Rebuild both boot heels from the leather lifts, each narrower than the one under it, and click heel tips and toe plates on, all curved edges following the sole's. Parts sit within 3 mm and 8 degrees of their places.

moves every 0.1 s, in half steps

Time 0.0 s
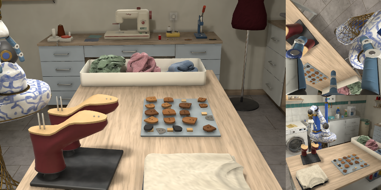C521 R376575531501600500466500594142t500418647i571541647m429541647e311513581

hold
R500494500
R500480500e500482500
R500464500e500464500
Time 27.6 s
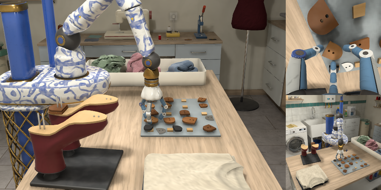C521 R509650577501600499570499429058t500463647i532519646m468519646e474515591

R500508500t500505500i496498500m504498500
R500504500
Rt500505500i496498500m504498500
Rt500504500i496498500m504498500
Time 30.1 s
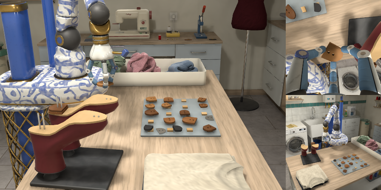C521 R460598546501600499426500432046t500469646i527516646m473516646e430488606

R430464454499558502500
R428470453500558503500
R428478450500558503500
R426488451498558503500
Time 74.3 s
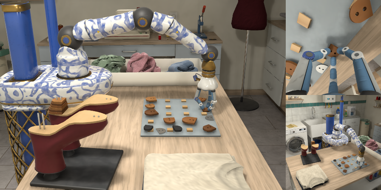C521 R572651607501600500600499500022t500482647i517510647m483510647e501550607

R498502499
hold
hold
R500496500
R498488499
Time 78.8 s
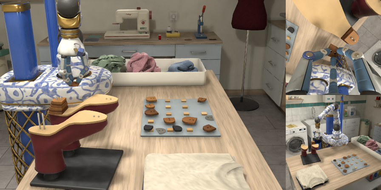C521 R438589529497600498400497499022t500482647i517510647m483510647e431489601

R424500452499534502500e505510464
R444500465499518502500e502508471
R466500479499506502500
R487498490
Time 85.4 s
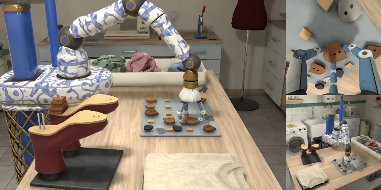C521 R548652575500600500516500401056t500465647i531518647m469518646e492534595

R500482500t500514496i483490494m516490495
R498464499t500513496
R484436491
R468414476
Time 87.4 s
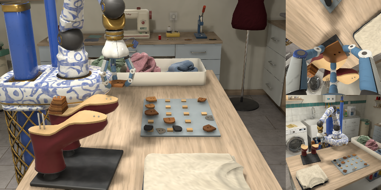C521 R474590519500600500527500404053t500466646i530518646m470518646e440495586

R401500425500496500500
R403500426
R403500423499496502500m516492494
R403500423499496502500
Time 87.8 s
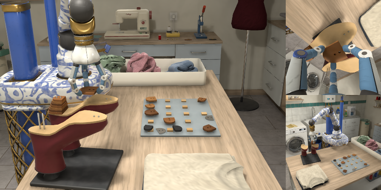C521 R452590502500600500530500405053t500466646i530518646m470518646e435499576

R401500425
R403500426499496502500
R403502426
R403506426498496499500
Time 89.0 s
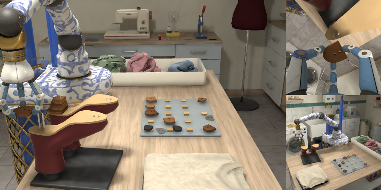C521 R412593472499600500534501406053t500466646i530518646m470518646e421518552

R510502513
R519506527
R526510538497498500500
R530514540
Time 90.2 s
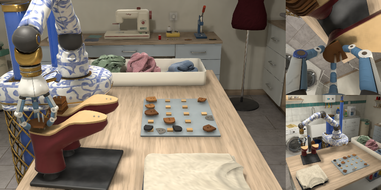C521 R418606481499600499535500406053t500466646i530518646m470518646e425514556

R500516500t500503499i496498499m504498499
R500506500t500499500i501500500m499500500
Rt500499500i501501500m499501500
Rt500498500i501501500m499501500
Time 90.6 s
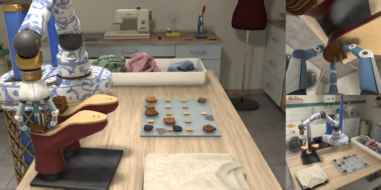C521 R418609481499600499535500406057t500464646i532519646m468519646e425515555

R500500500t500498500i502501500m498501500
Rt500496500i503502500m497502500
Rt500497500i504502500
R500498500m499501500
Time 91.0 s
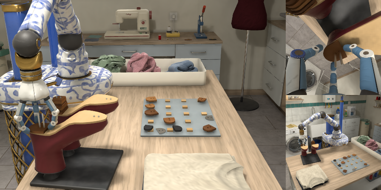C521 R418609481499600499535499406062t500461646i533519646m466520646e425514555

R500484500i504502500
R500466500i503502500
R502434504i500501500
R507408508500498500500t500499500i499500500m499500500
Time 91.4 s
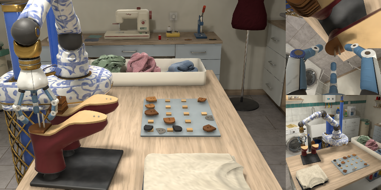C521 R419598481499600499535499406065t500460646i536521646m466520646e425512558

R530424540500484500500
R557456576502466501500
R573478596502452501500
R575492600502444501500t500501500i499499500m501499500
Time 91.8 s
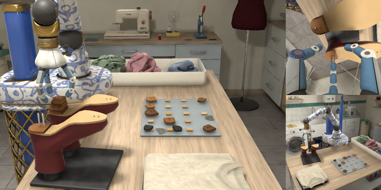C521 R431589497499600498560499420065t500460646i535521646m465520646e427500572

R575500600503440502500t500503500i497498500m503498500
R576500601503438502500t500501500i499499500m501500500
R576500601503438502500t500503500i496497500m504498500
R574502601503438502500t500499500i500500501m499500500
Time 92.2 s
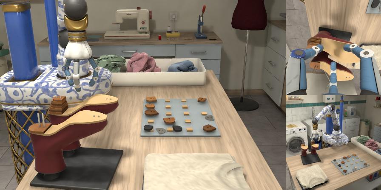C521 R448589519497600498589501455059t500462646i533519646m468519646e429492589

R574506601504438501500
R573512599504438501500i501501500
R573524596504438501500
R571536595504438501500
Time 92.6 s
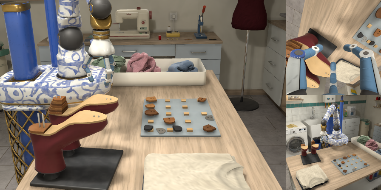C521 R464594541497600498600503501062t500461646i533520647m466519646e429489600

R568546592503440502500
R566552591503440502500
R567554587503440500500
R570558583503440500500e533512477
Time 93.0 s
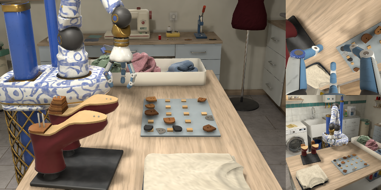C521 R480605560496600497589505546062t500461646i534520647m466519646e434489601

R568560582504438501500
R564562584504438501500
R560566586503440500500
R557568586503440500500
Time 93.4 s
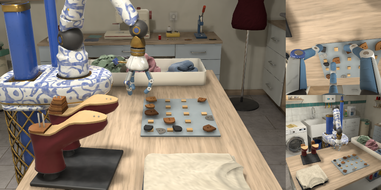C521 R494620579495600497558505582062t500461646i534520647m466519646e445494595

R555570582504440501500
R555574577504442501500
R547574564503452500500
R536570548503466500500
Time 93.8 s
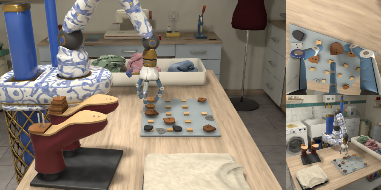C521 R505636595494600498521504598062t500461646i534520647m466519646e464504592

R523556530501482498500
R512538511
R503518502
hold
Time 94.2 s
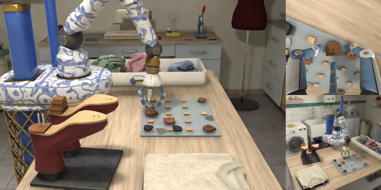C521 R508643598495600498516503599062t500461646i534520647m466519646e472510592

R498500499500500500500
hold
hold
R500506500
R500516500501500498500
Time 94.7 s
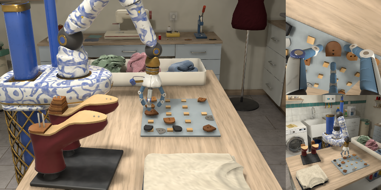C521 R507644598495600498516503599062t500461646i534520647m466519646e472510592

R501526498
R501534498
R500530500
R500518500t500502500i498499500m501500500
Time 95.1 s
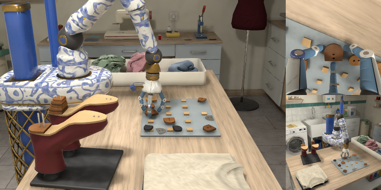C521 R508651598495600498516502599062t500461646i534520647m466519646e477514592

R500508500t500504500i496497500m504498500
R500504500t500504500
Rt500504500i496497500
Rt500504500i496498500m504498500
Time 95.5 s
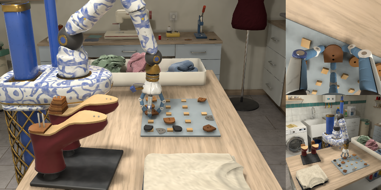C521 R508652598495600498516503599053t500466646i530517647m469517646e478515592

Rt500504500
Rt500501500i497499499m502499500
R500498500t500506498i491495497m508495498
R500486500t500511496i484491494m515492495
R498466499t500513496i483490494m517491494
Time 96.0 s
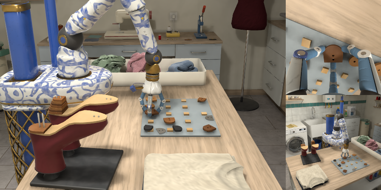C521 R508650598495600498516503599050t500467646i528516646m470517646e477514592

R491438486500502500500
R480414470500504500500
R468408450502508501500
R458410433502512501500
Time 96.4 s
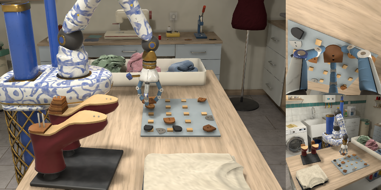C521 R503633591496600498519503598049t500467646i528516646m471517646e462503590

R451416422502512501500
R446422419502512501500
R446426416500512503500
R446430413500514503500
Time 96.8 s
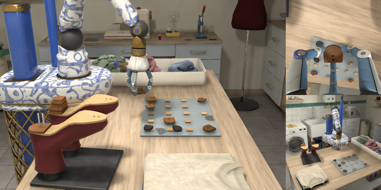C521 R492616574496600499528502596049t500467646i528516646m471517646e442494591

R445432410499514502500
R444434409499514502500
R442438408502512501500
R442442405502512501500
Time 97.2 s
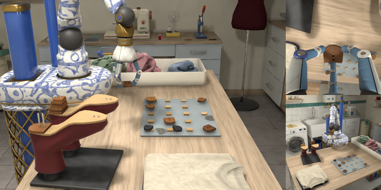C521 R479601554495600500538502592049t500467646i528516646m471517646e432490595

R440446404499512502500
R438454403499514502500
R435466400499514502500
R435478397499512502500
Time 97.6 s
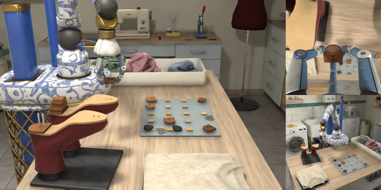C521 R465591532495600500547502588049t500467646i528516646m471517646e428491592

R434488395499512502500
R434496395499514502500
R434502395499514502500
R434502395497512500500e479538431
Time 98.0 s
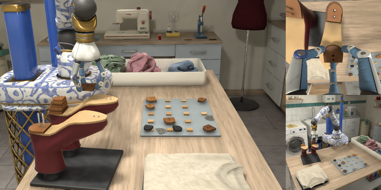C521 R450589509494600501556502583049t500467646i528516646m470517646e425497578

R433504393497512500500
R433506396497512500500
R442512408496510502500
R451518422496508502500
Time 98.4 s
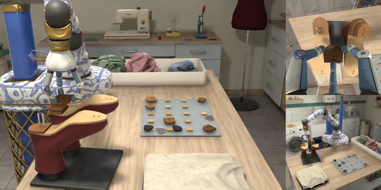C521 R437590489494600501562502578049t500467646i528516646m470517646e421507563

R467518445
R481512465
R492506484
hold
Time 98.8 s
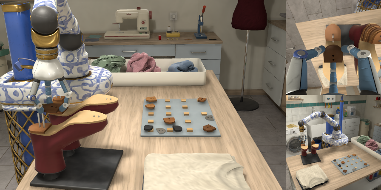C521 R430593478494600501564504577049t500467646i528516646m471517646e420514556

hold
hold
hold
R486500502
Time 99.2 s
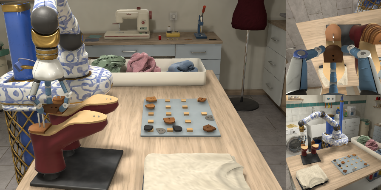C521 R430593478494600500564504577049t500467646i528516646m471517646e420513556

R468500506
R453504509500500497500
R446508512
R462512506
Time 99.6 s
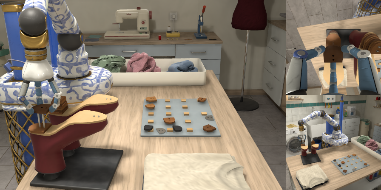C521 R421594480495600500564504577049t500467646i528516646m471517646e415512558

R483514502
R496516499
R499520502
R502534501
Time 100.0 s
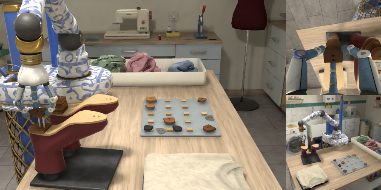C521 R419598480495600500564503577049t500467646i528516646m471517646e414512558

R500548500
R500544500
R500530500t500509497i489493496m513493495
R500516500t500503499i496498499m504498499
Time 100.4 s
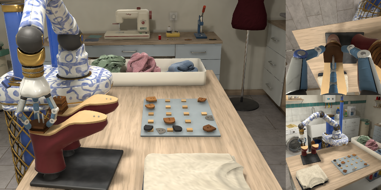C521 R419607480495600500564503577049t500467646i528516646m471517646e414515555

Rt500499500i501500500m499500500
R500500500t500499500i501501500m499501500
Rt500498500i501501500m498501500
Rt500498500i502501500m498501500
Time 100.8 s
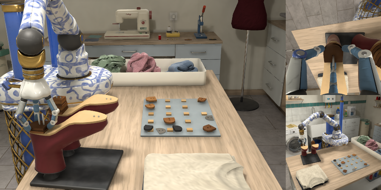C521 R418608480495600500564504577054t500465646i530517646m468518646e414515555

Rt500497500i503502500m497502500
Ri503502500m498501500
R500490500t500498500i503502500
R500474500
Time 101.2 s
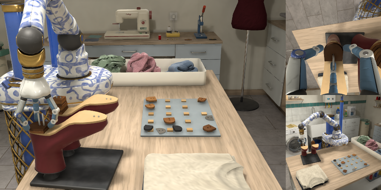C521 R418606480495600500564504577060t500462646i533519647m466519646e414515555

R502448504t500499500
R505418506
R519418532500498500500
R540446573
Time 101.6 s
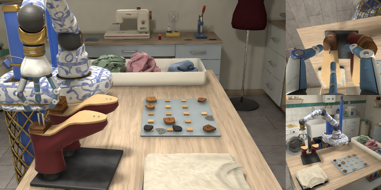C521 R422591485495600499563504577061t500461646i534520647m466519646e415508562

R556474601502496501500
R562490610502494501500
R562498610503494500500t500501500i498499500m502499500
R561500612503494500500t500505499i492495498m508496498
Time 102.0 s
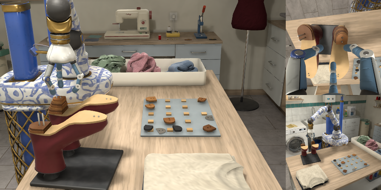C521 R435589509495600498560505580060t500462646i533519647m467519646e420495580

R561500612503494500500t500501500i497499500m502499500
R562500613503494500500t500506499i492495498m508496498
R562506613503494500500t500498501i503502501m497502501
R562514610503494500500
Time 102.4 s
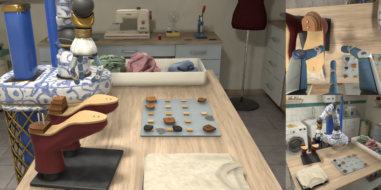C521 R449590534495600498556505583051t500465646i528517646m471517646e423489598

R568522595503494500500
R581530572503492500500
R591536562503492500500
R596538566503494500500
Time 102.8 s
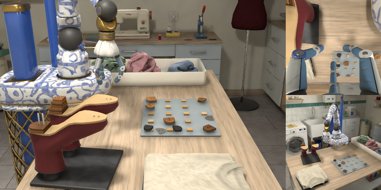C521 R465596548494600499552504585058t500463647i532519647m468518646e427488602

R598540580503494500500e527508471
R596544591500494500500e532510471
R591546605501494498500
R584544617501494498500
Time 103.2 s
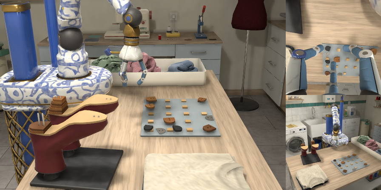C521 R488606571493600499548504588058t500463647i532519647m468518646e435490597

R574544624501494498500
R562544630501494498500
R548544632501494498500
R533546631501494498500
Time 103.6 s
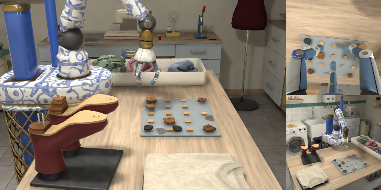C521 R500615596493600498544505590058t500463647i532519647m468518646e448494597

R520550626502494497500
R510552618504492498500
R506554610503492500500
R509560600501494498500
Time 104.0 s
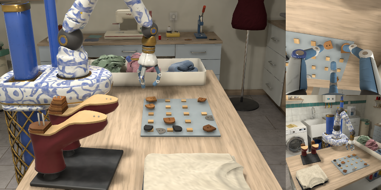C521 R504626623494600499539504592058t500463647i532519647m468519646e462499603

R516562585501496498500
R523564568503496500500
R522556547
R513540523
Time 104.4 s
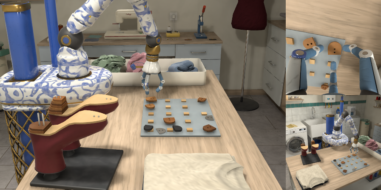C521 R508641639493600499537503593058t500463647i532519647m468519646e477509611

R506524509
hold
hold
hold
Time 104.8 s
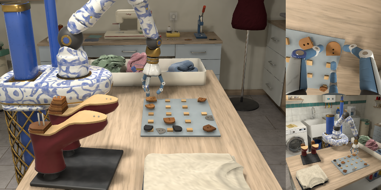C521 R509643639494600500537503593058t500463647i532519647m468519646e480511612

hold
hold
R500508500498500499500
R500518500
R500528500
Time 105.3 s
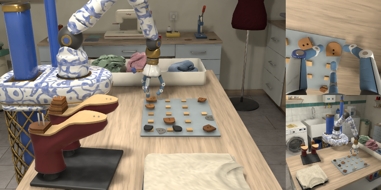C521 R509645639495600499537503593058t500463647i532519647m468519646e481512614

R501534498500500497500
R503528500
R500518500t500503500i498498500m502499500e513514500
R500508500t500505500i496497500m504498500e506508495
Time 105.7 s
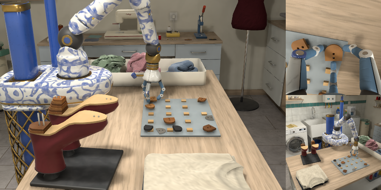C521 R509651639496600499537503593058t500463647i532519647m468519646e484516615

R500504500t500505500e503504500
Rt500505500i496498500m504498500e500500503
Rt500501500i499500500m501499500
Rt500505498i494497498m506496498
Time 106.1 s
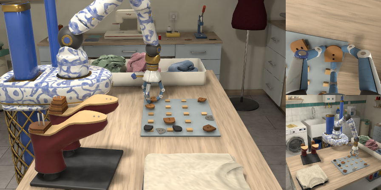C521 R509652639496600499537503593049t500468647i528516647m471517647e485517615

Rt500510497i487493496m512493496
R500496500t500513495i483490493m517490493
R500482500t500512496m516491494
R498464496
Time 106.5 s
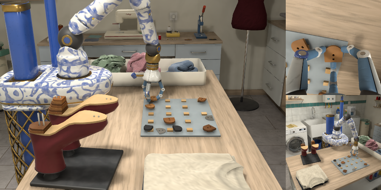C521 R509650639496600499536503593046t500469646i527515646m473516646e484516615

R489436479500502500500
R479416459
R474414432502504501500i485491494
R474422415500506503500
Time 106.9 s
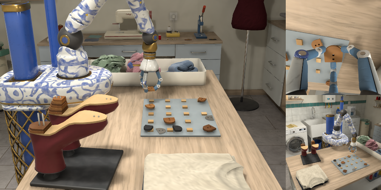C521 R505634630497600499538502592046t500469646i527515646m473516646e470504606

R484432402500506503500
R494440395500506503500
R493446384500506503500
R483448377499506502500
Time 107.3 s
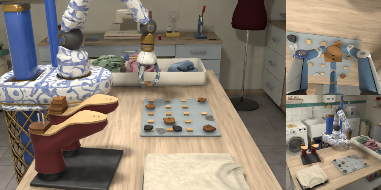C521 R502620607496600500542502591046t500469646i527515646m473516646e453496597

R469450373499508502500
R457452372499508502500
R446454373499506502500
R437454379499506502500
